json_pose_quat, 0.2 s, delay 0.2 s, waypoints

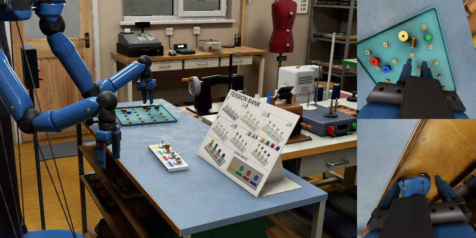R 556 -139 47, 0 0 -100, 0 -100 0, 94. L 360 627 69, -1 21 -98, 100 10 1, 27. Base. Camera 1311 -1420 652, -34 90 -29, 93 36 1
{"right": {"position": [0.556, -0.139, 0.047], "rotation": [0.000, -1.000, 0.000, 0.000], "gripper": 0.094}, "left": {"position": [0.360, 0.627, 0.069], "rotation": [0.074, -0.668, -0.737, -0.073], "gripper": 0.027}, "base": [0.000, 0.000, 0.000]}

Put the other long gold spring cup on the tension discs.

{"right": {"position": [0.556, -0.139, 0.048]}, "left": {"position": [0.339, 0.660, 0.059], "rotation": [0.076, -0.668, -0.736, -0.073]}, "base": [-0.001, 0.000, 0.000]}
